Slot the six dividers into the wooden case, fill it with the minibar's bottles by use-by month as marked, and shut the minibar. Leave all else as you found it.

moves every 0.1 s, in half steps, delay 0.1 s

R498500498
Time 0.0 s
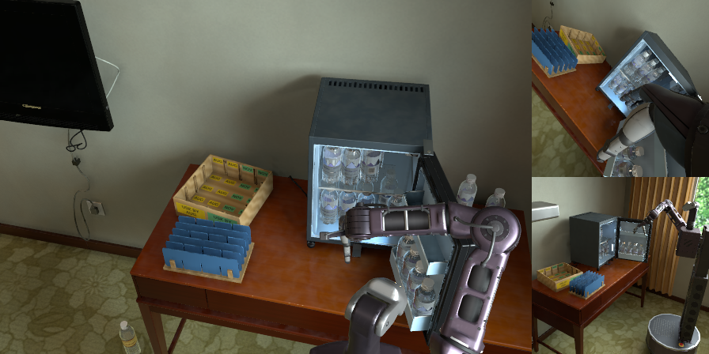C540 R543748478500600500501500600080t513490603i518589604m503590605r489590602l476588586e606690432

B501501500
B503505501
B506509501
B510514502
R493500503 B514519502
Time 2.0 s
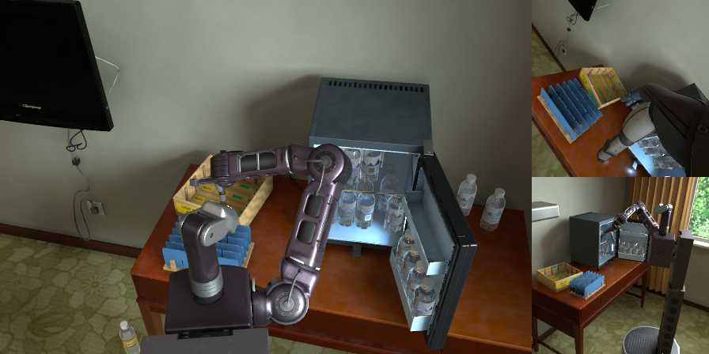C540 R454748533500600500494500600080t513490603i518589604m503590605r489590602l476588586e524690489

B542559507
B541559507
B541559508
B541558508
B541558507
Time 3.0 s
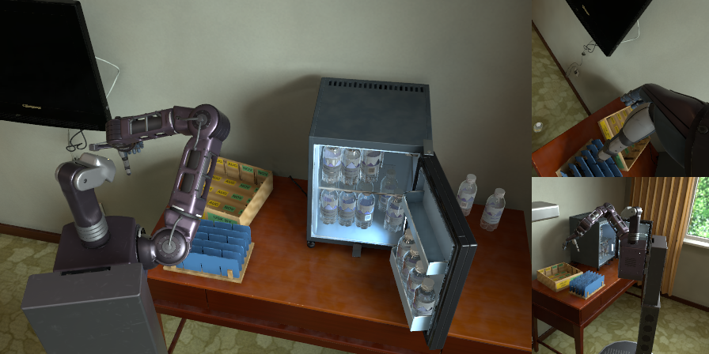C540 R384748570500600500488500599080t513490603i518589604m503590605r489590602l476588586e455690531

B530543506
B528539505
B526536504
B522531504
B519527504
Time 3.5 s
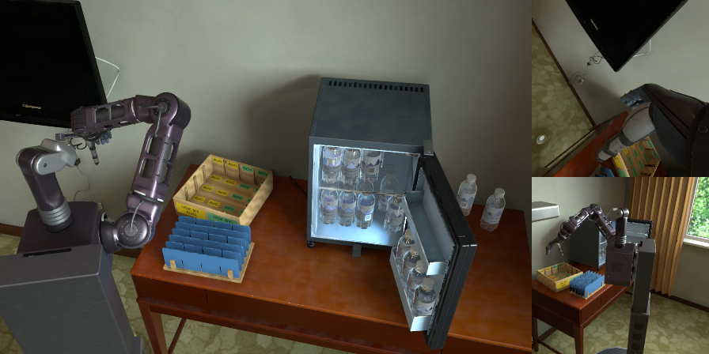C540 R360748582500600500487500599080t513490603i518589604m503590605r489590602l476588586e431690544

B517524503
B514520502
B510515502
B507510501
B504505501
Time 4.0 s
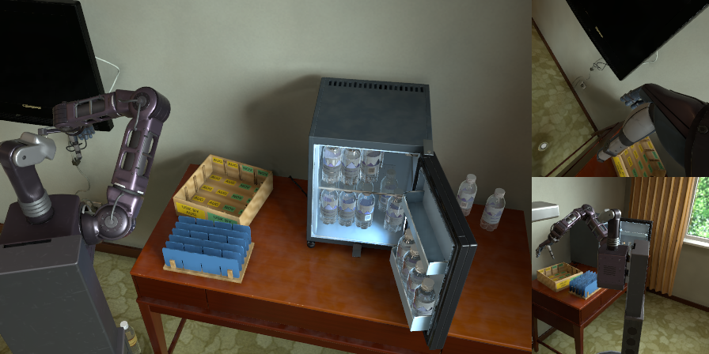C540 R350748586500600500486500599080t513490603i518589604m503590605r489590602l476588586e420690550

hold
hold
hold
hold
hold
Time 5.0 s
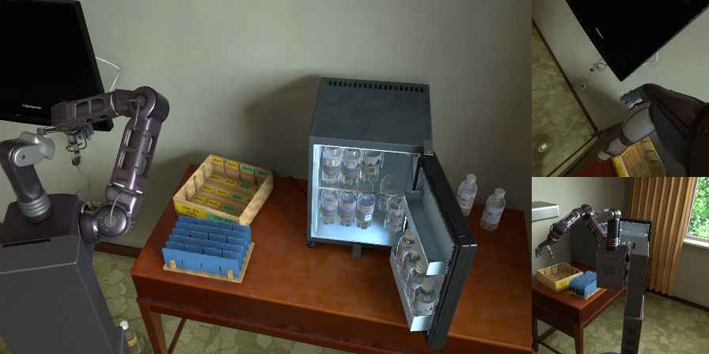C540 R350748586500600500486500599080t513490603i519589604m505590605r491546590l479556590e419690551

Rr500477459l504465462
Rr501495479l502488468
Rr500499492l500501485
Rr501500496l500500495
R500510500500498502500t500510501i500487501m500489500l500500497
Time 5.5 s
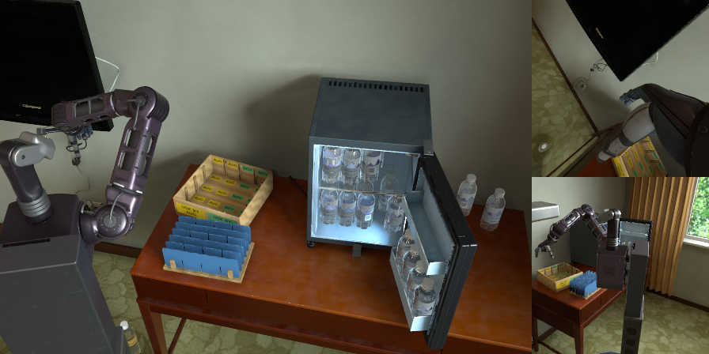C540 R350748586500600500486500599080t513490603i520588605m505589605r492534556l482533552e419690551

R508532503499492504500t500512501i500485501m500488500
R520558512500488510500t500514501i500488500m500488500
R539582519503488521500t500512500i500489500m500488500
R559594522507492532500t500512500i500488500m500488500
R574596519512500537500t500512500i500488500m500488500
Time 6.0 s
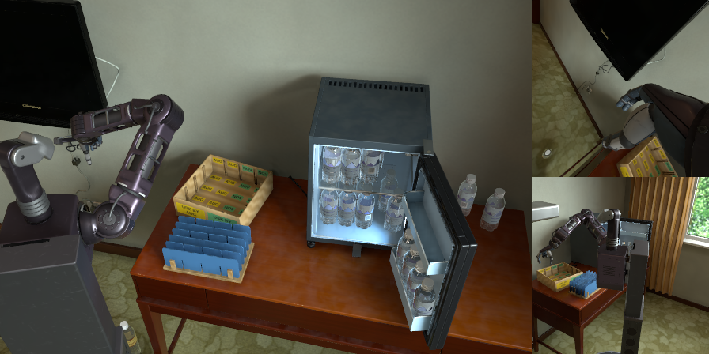C540 R357764591486599501478496598047t513509605i520567606m505570605r492534556l482533550e433704554

R585590510518504539500t500511500i500488500m500488500
R593580501524502540500t500510500i500489500m500488500
R601564493531500542500t500510500i500494500
R610542488538502541500t500504500i500496500m500494500
R618528485537508535500t500504500
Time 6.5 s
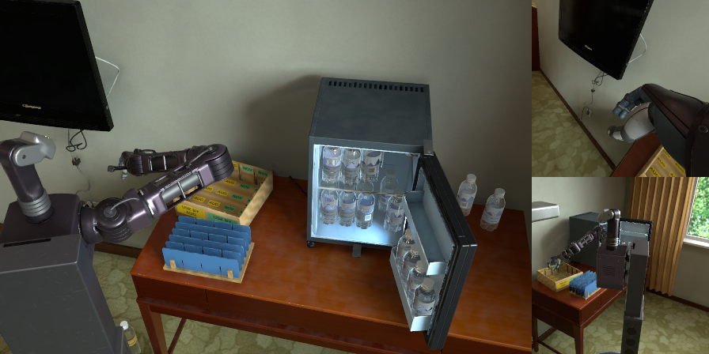C540 R384783592449582526488464592017t513524605i520553606m505553606r492534556l482533550e465736533

R624524486529514523500t500503499i500497499m500497499
R621524490518520511500t501511497i499494498m500494498r500500498l500500498
R619526494508524503500t500501500i500501500m500499500r499500500l501500500
R615532491498526498500i500502501m500502501e511508413
R612540486491526494500i501503501m500503501r500500501l500500501e507508424
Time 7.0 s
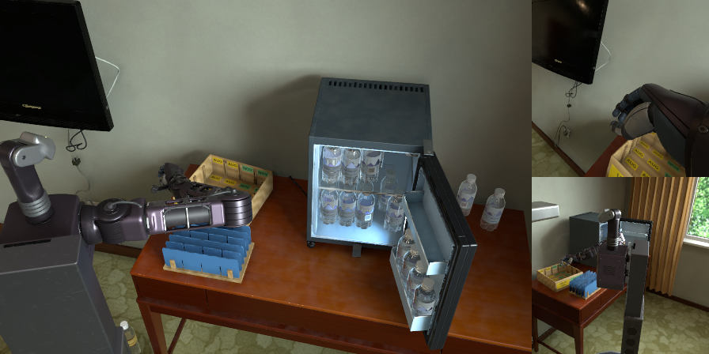C540 R413789590449575543507454589010t513528604i519551605m505551605r491534555l482533550e474743503

R609544480483524491500
R604550475475522490500
R601554468470522487500
R596558461464520486500
R584560457460516487500
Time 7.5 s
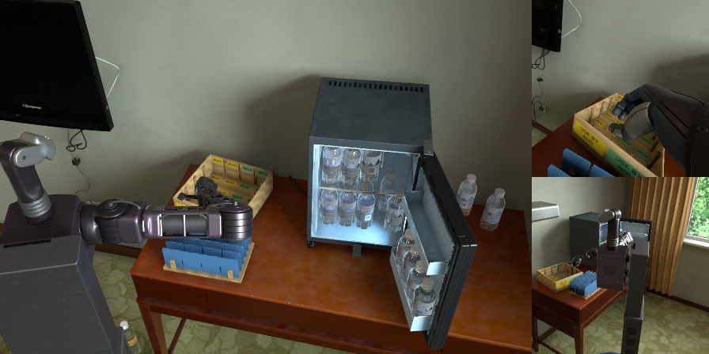C540 R441803582465588533521474594013t513526605i520552605m505552605r492534555l482533550e474738492

R564560460463512492500
R542560469471508493500
R519554483485504495500
R505542495
R498522498
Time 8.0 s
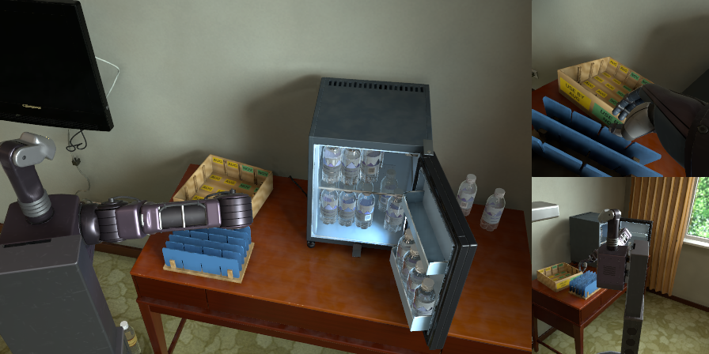C540 R451817575470594516527492596013t513526605i520552605m505552605r492534555l482533550e474735496

hold
R498500500498500500500
hold
hold
R498510500
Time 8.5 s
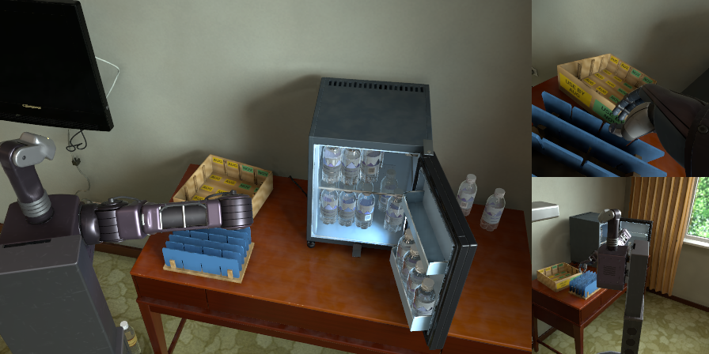C540 R452818575471594515527493596013t513526605i520552605m505552605r492534555l482533550e474735497

R496522497
R496528497
R498526500
R498524500
R498522502
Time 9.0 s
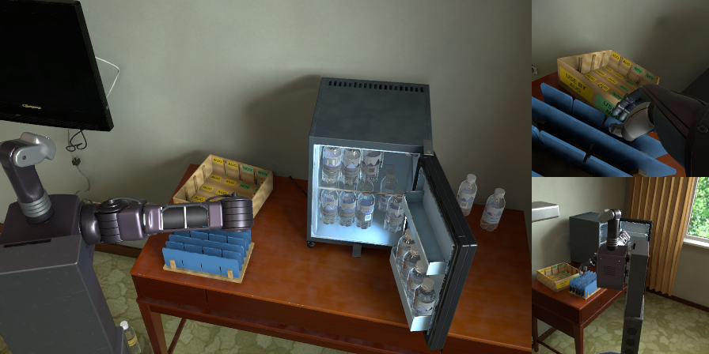C540 R451825574470594515527493596013t513526605i520552605m505552605r492534555l482533550e474740499

R498512502
R498504500
hold
hold
hold
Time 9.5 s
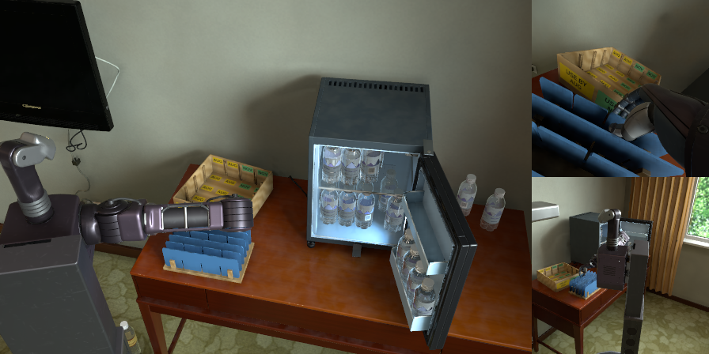C540 R451826574471594515527493596013t513526605i520552605m505552605r492534555l482533550e474741499

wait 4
R498498502t500506500i500494500m500495500
hold
Rt500506500i500494500m500494500
Rt500505500i500494500m500494500
Rt500505500m500495500
Rt500504498i499497498m500498498
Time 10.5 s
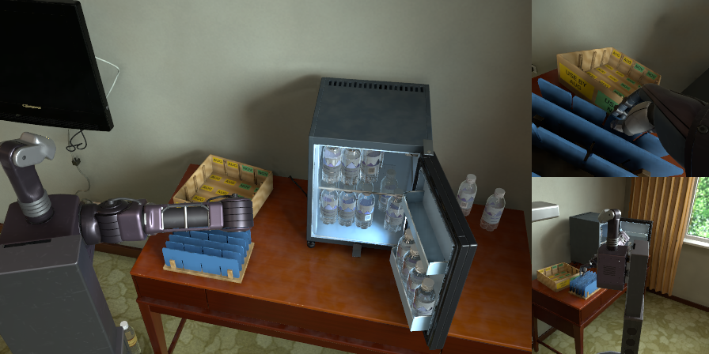C540 R451826574471594515527493596000t513533605i521545606m505545607r492534555l482533550e474741499

Rt501509496i498496497m500497497r500500498l500500498
Rt501513494i498495497m499495496l501500498
Rt501512495r500500497l501500498
R498498502i498493498m499494498l501501498
Ri498493497r500500498
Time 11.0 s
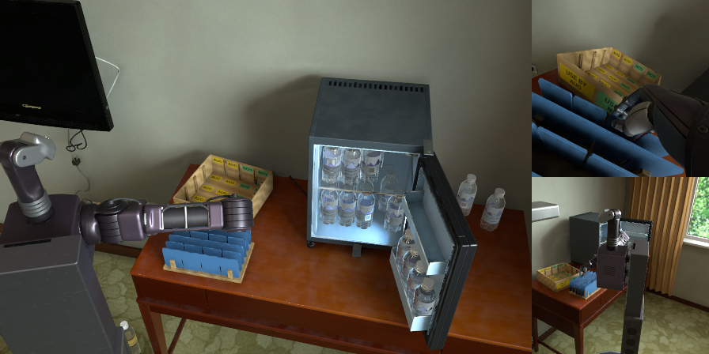C540 R451826575470594515527493596000t512534604i520545606m505545605r492534552l483533547e474741499

Rt502511496r500500498l500500498
hold
Rt502512496m500495497r500500498l500500498
hold
Ri499494498r500500498l500501498
hold
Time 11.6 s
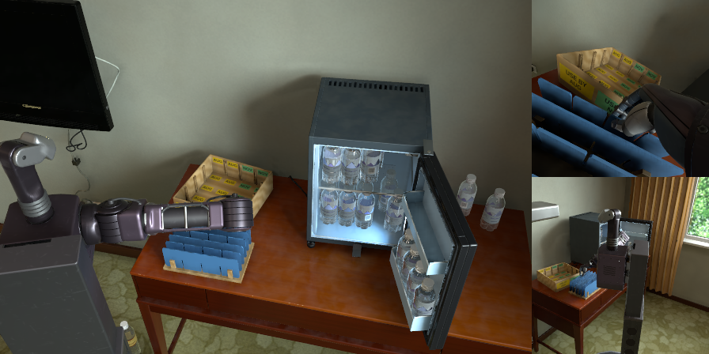C540 R451826575471594515527493596000t512534604i520545605m505545605r492534550l482534545e474741500

hold
R498478500r500501499l500501499
R498456500
R498444500
R498436500
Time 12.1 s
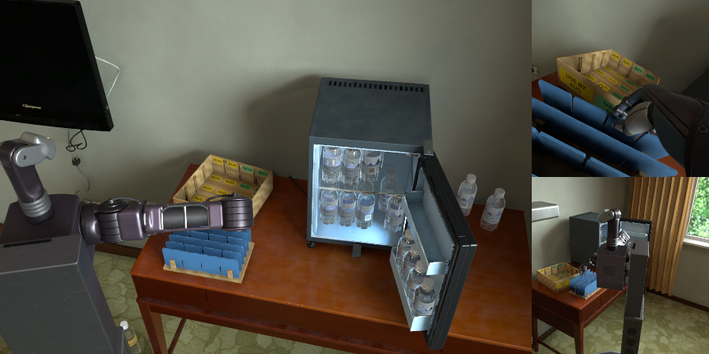C540 R451819574471594515527493596000t513534604i520545606m505545605r492535548l482535543e474736497

R498424500r499501499
R497412504
R498410514500496500500
R497420532502494502500
R495450564502498502500
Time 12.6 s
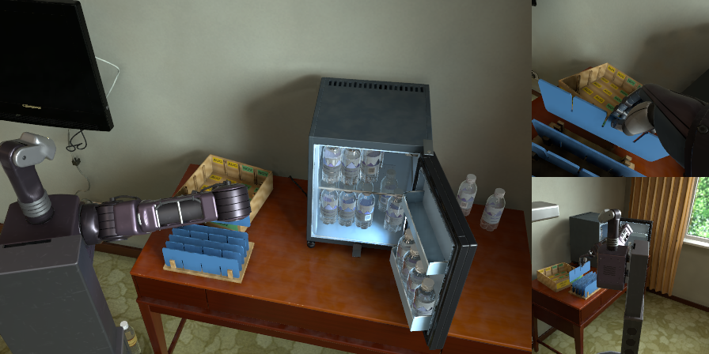C540 R451800576471594515525493596000t513534604i520545606m505545605r491535547l482535543e471719496

R495480592502506502500
R493498604501516504500
R493502602502524502500
R494506594504528503500
R497514579504526503500
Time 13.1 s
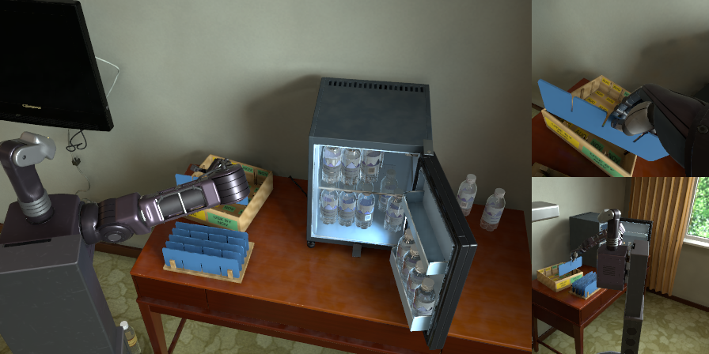C540 R450797601470593519538493592000t513534604i520545606m505545605r491535547l482535543e472732511

R497526552502518502500
R496534526
R496524510
hold
hold
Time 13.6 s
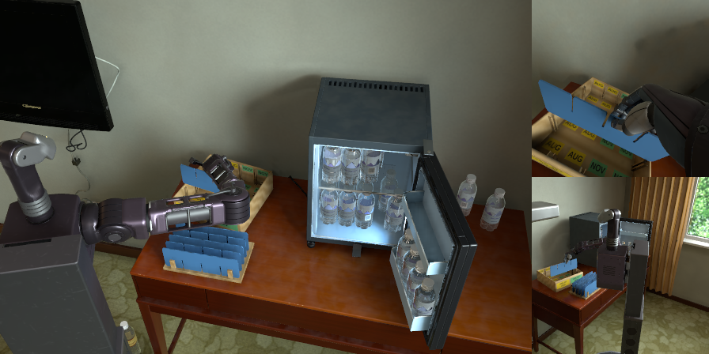C540 R450802609471593522545493589000t513534604i520545606m505545605r491535547l482535543e471748515

hold
R500504502498502498500
R500508502497502495500
R500514502
R498518500
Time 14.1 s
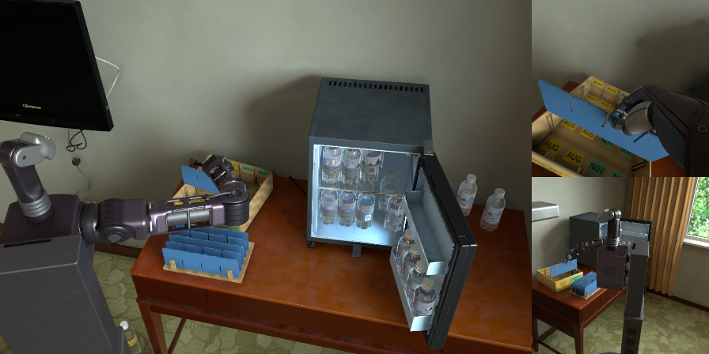C540 R450804609472594521546493589000t513534604i520545606m505545605r491535547l482535543e471751515

R498520500i498493497r500501500
R498520500
R498520500
R498520498
R498512498
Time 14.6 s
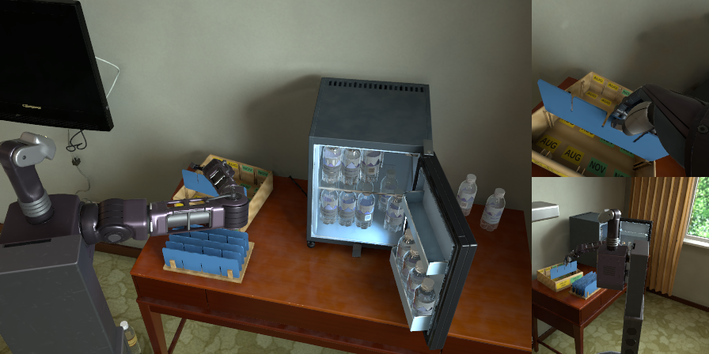C540 R450810609473594521546493589000t513534604i520545605m505545605r491536547l482535543e470754516

hold
hold
hold
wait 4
R496512499
R496528499
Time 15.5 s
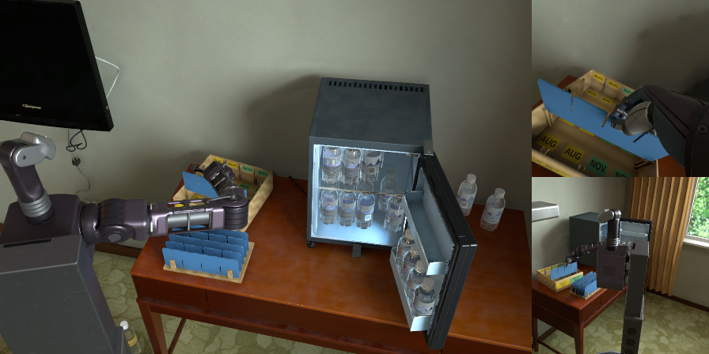C540 R450810609473594521546493589000t513534604i520545605m505545605r491536547l482535543e470755516

R496538499
R498540500
R498540500
R498540498500500498500
R496536497
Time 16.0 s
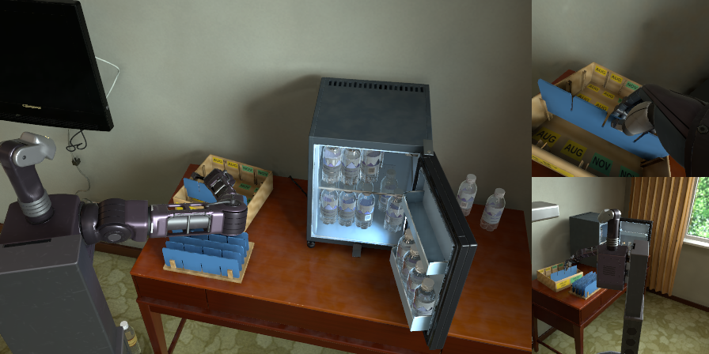C540 R450821609473594521546493589000t513534604i520545605m505545605r491536547l482535543e468762516

R498528500
R498522500
R498516500
hold
R498502500
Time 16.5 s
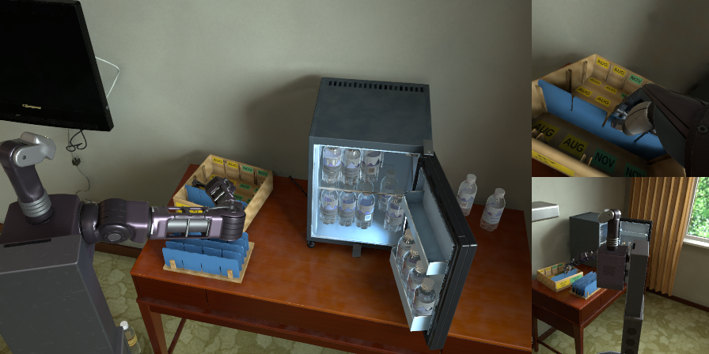C540 R450827609473594521546493589000t513534604i520545605m505545605r491536547l482535543e467766517

hold
hold
hold
Rt501509497i499495498m500496498
Rt500503499i500498499m500499499
Rt500499500i500501500m500501500
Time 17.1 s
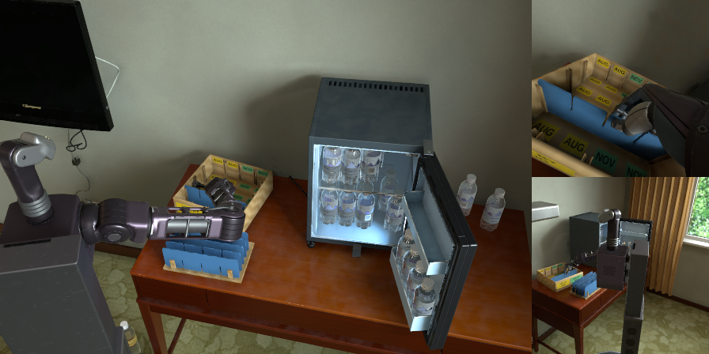C540 R450827609473594521546493589000t512533604i521545605m505546605r491536547l482535543e466766517

Rt500497500i500503500m500503500
Rt500495500i500505500m500505500
Rt500494500i499506500m500506500r500498502l500498502
Rt500496500m500504500r500499503l501498503
Rr500499506l500500504
Rr500499504l500500502
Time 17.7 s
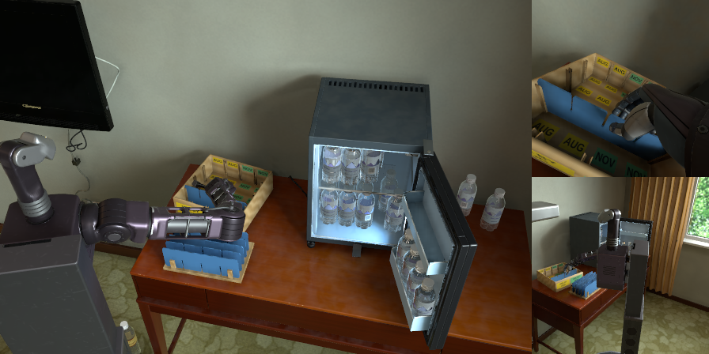C540 R450827609473594521546493589012t512527604i520552605m505552605r491535550l482533545e466766517

Rr500500503l500500501
R498496500r500500502l500500501
R498492500
R498486500r500500502l500500501
R498470498l500500501
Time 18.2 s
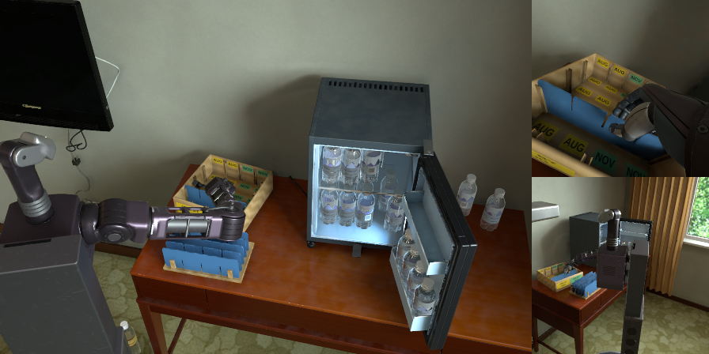C540 R450826609473594521546493589013t513527604i520552605m505552605r492534555l481534548e467766517

R494452497
R481436491500496500500l501499502
R460432483500490500500
R434454473500482500500
R409480462500474500500
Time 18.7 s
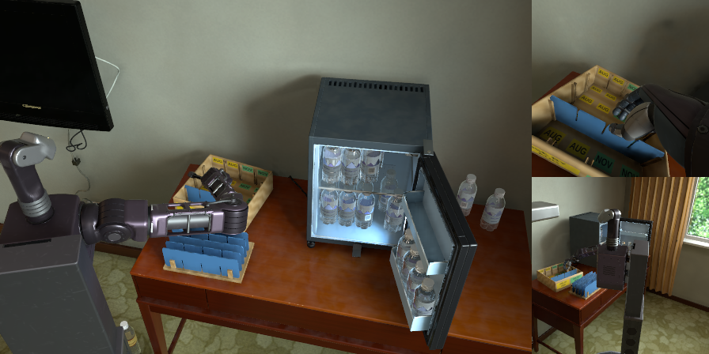C540 R445813607473594520542492591013t512527604i520552605m505552605r492534556l482533550e470756515

R397494458500472500500
R396496456500470500500
R396496456498470500500
R396496456498470500500
R396496458500472500500
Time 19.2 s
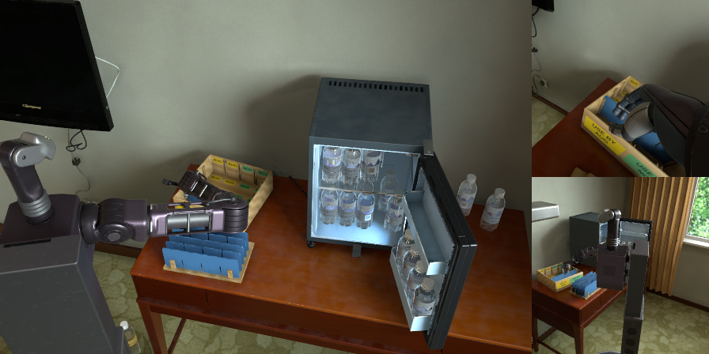C540 R416811595469594512515493599013t513527604i520552605m505552605r492534556l482533550e469759515

R403496461500474500500
R420498468500478500500
R443498476500484500500
R468498486
R488500496500496500500
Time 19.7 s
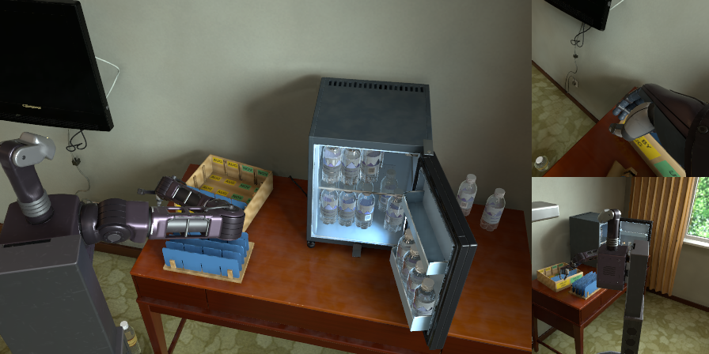C540 R399810587468594507499492600013t513527604i520552605m505552605r492534556l482533550e466767518

R496500499
hold
hold
B499498496
B495492483
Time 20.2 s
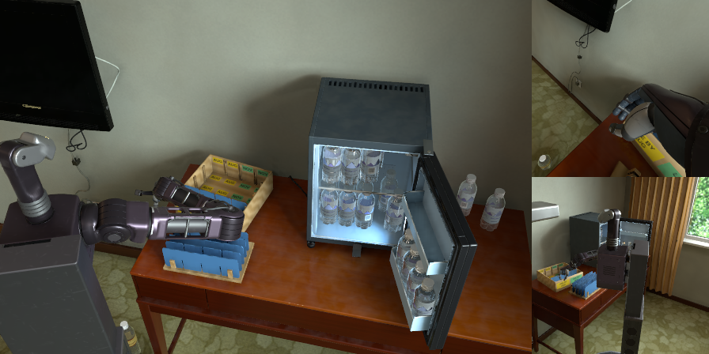C540 R399811587468594507498492600013t513527604i520552605m505552605r492534556l482533550e466767517

B490485465
B485478450
B482474442
B481474440
B483476445
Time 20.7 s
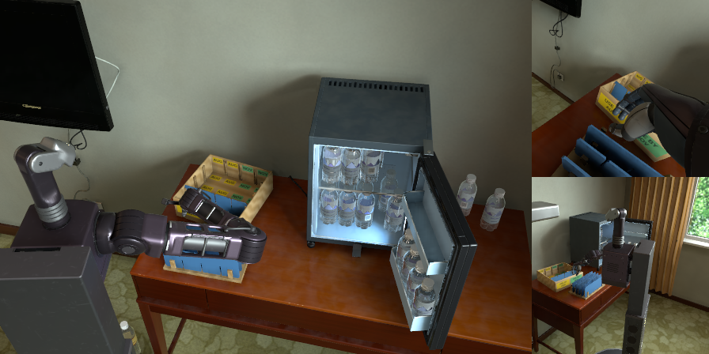C540 R436811568470594513519492598013t512527604i520552605m505552605r492534556l482533550e485767490

B487481455
B492488471
hold
hold
hold
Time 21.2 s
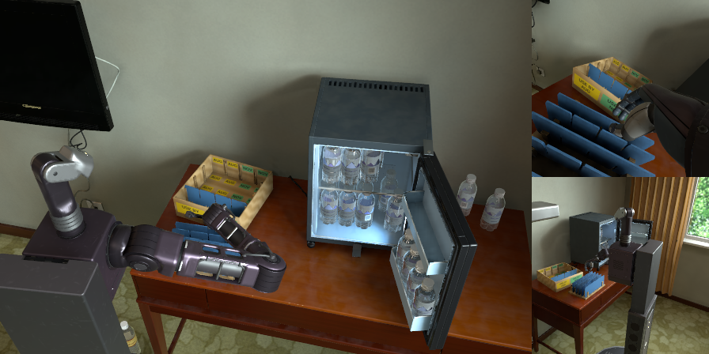C540 R447810560471594516526492596013t512527604i520552605m505552605r492534556l482533550e492768475

hold
hold
hold
hold
R498502502
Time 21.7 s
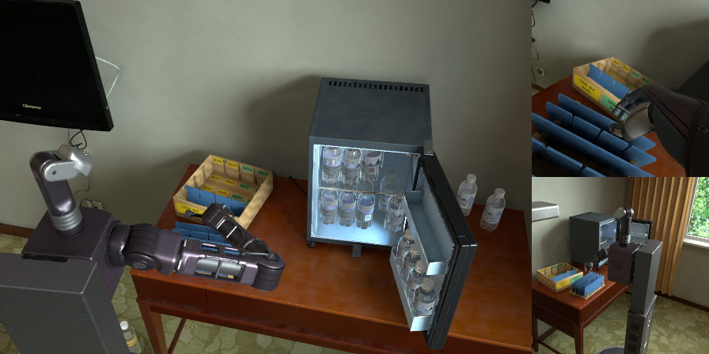C540 R447811560471594516526492596013t512527604i520552605m505552605r492534556l482533550e492767475

R498518500
R500536498
R500546498500502500500
R500546498
R500540500
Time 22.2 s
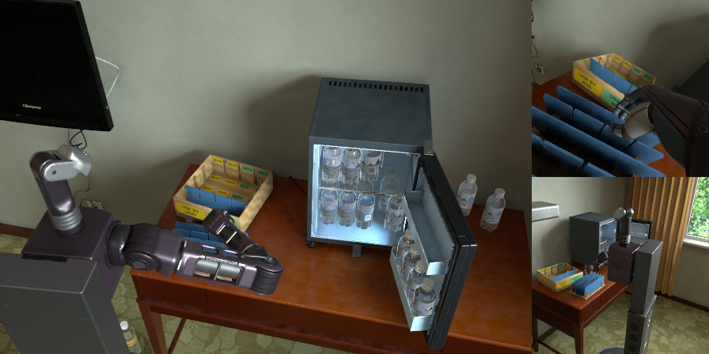C540 R447820560471594516527492596013t512527604i520552605m505552605r492534556l482533550e490772474

R500534500
R498530500
R498526500
R498516500
hold
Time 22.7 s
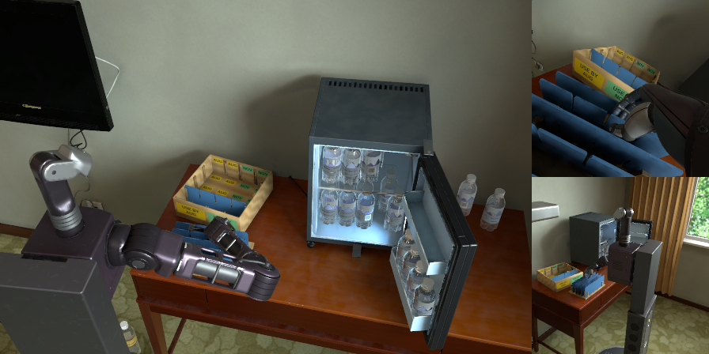C540 R448826560471594516526492596013t512527604i520552605m505552605r492534556l482533550e489776473

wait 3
Rm500500501
R500502502
hold
Rm500501500
hold
hold
Rt500505500i500495500m500496500
R498500502
